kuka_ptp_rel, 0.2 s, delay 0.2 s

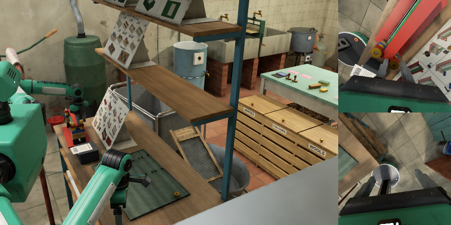R joints 73 53 -53 116 -90 115 -120, 506 -278 1185, 0 0 -100, 0 -100 0, 110. L joints 85 129 -99 110 89 -77 120, 166 713 1024, 0 -1 -100, 65 76 0, 35. Torso joints 741. Base. Camera 621 -1097 1957, 5 90 -44, 100 -5 0

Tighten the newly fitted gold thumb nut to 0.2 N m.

R: PTP_REL {A1 0.43, A2 -0.15, A3 0.13, A4 -0.22, A5 0.35, A6 0.38, A7 0.08}
L: PTP_REL {A1 -0.66, A2 -0.02, A3 0.70, A4 0.08, A5 0.47, A6 -0.07, A7 12.59}
SET_torso({t1 -4.1})
